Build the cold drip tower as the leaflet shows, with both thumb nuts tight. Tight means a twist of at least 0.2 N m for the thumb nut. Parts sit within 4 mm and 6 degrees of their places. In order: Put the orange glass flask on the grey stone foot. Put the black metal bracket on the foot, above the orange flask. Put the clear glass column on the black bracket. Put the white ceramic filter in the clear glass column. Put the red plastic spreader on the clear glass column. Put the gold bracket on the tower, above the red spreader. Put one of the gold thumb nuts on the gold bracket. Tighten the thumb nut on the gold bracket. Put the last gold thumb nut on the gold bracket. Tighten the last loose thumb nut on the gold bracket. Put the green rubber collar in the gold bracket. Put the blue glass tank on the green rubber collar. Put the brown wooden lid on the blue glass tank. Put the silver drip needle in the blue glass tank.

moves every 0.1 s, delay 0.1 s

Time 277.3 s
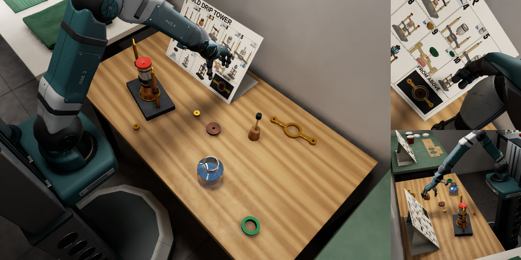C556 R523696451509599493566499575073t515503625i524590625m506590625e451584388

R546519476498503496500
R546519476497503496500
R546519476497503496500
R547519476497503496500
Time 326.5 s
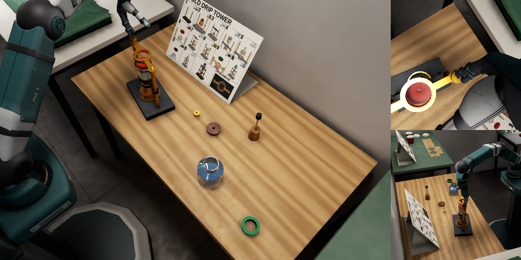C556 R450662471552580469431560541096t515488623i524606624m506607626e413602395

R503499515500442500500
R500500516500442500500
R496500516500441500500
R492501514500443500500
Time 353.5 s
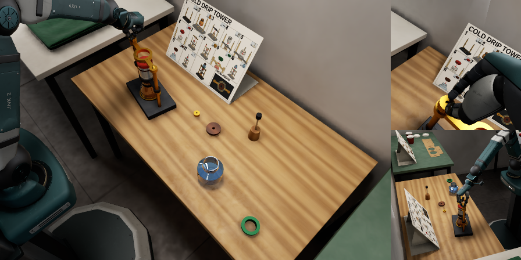C556 R442674476480595523570497572000t511537623i516559625m507544574e405581372

Rt515499502
Rt515499502
R500523502498502502500t515498501
Rt515497501
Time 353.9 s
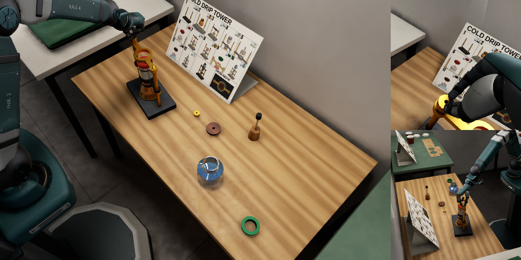C556 R442674475480595523570497571000t513538624i516559626m507544574e405581372

Rt516497501
Rt516497501i498502501
Rt517496501
hold
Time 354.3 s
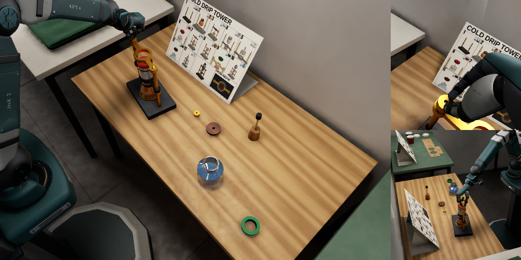C556 R442674475480595523570498571000t513537624i516558626m507544574e405581372

hold
R499522502t518496501
R499517502
R499509502t519496500i498504500
R499501501t508498500
R498494501t491501500
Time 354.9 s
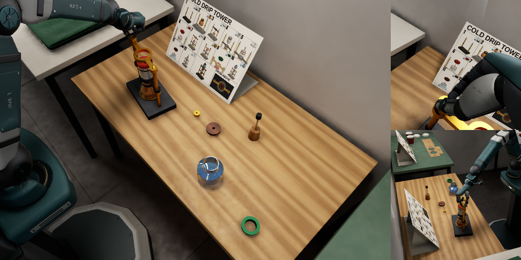C556 R442674476479595522571499571002t529533625i516556625m507544574e405581372

R499493501t487502500i498504501
Rt487502500i500499500
Ri500498500
R501500500i500497499
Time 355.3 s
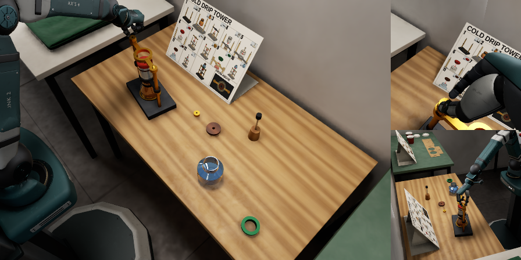C556 R442672476479595522571500570004t519534625i515561626m507544574e405580371

hold
R500500500i500499500
R499501500500500500500
R499503501
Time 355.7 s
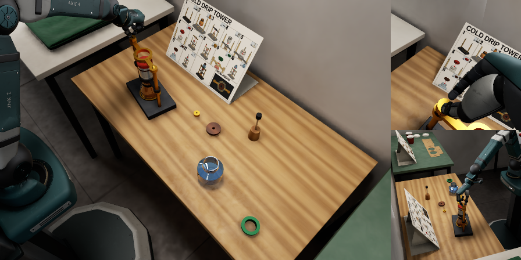C556 R442672476479595522571500570002t515535625i516559626m507544574e405580371

R498504502497493496500
R497502504490479487500
R495501504486468480500
R494500504487463476500
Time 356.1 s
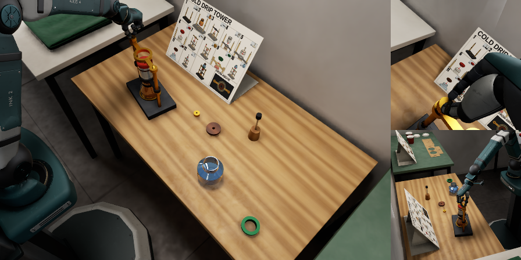C556 R441673477488599509555499584002t515535625i516558626m507544574e405581373

R493500502491462474500
R493501500495463473500
R493505499497471478500
R497512499499485489500
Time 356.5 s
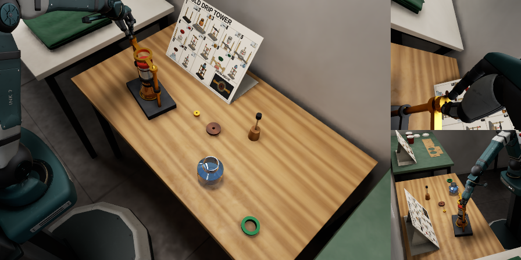C556 R440673477525597500503499600002t515535625i516558626m507544574e403581374

R499517500
R500521499
R501523500498504504500t500501500i500501500
R502522500498510509500
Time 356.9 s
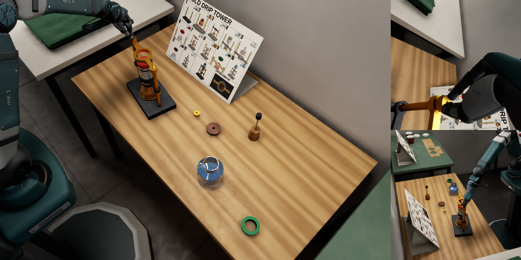C556 R440674477532595504495498600001t514535625i516558625m507544574e403581374

R503522500498516514500t501501499
R505522500499522518500
R506522500501526520500t504501500i500502501
R506522498503527520500t505502500
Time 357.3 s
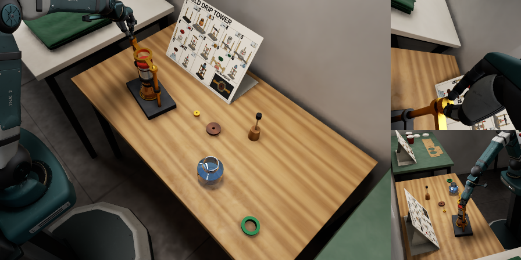C556 R440674477512599500521497598002t511534624i516556624m507544574e404582375

R506522496505527519500t508503500i499504501
R506522495507527518500t510503501
R506523495507526517500t512502501i498505502
R505523495507522515500t514502502
